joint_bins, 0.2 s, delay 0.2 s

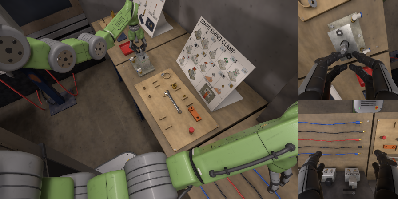R joints 14 10 73 32 116 152 12, 561 -319 270, 0 0 -100, 0 100 0, 126, tips 18 -74 147, 18 74 147, -18 74 147, -18 -74 147. L joints 34 40 10 44 142 115 86, 554 511 100, 0 0 -100, -93 38 0, 13, tips 19 17 146, 18 -12 145, -18 -9 144, -18 9 145. Torso joints 804. Base. Camera 299 -316 817, 15 53 -83, 88 -46 -14

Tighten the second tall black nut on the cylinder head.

128 128 128 128 128 128 128 255 128 128 128 128 128 128 128 128 128 128 128 128 129 126 126 134 126 131 179 33 128 129 129 128 128 128 128 127 129 128 129 128 128 128 128 128
